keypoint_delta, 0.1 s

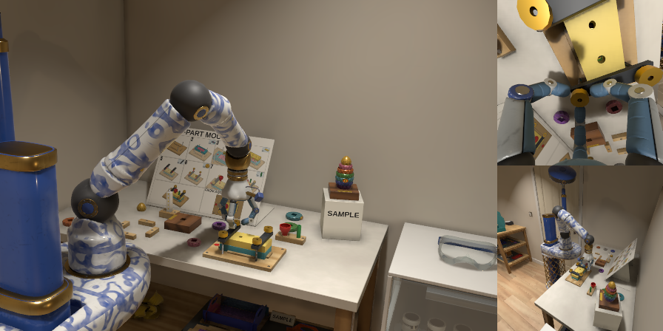R -13 642 1490, 0 100 0, -96 0 -28, 33, tips 0 -25 133, 21 12 132, -22 12 132. Base. Camera 708, 1 29 96, 100 -4 0

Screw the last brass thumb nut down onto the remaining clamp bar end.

R500500500499500500499500500t500500500i500500500m500500500 B500500500
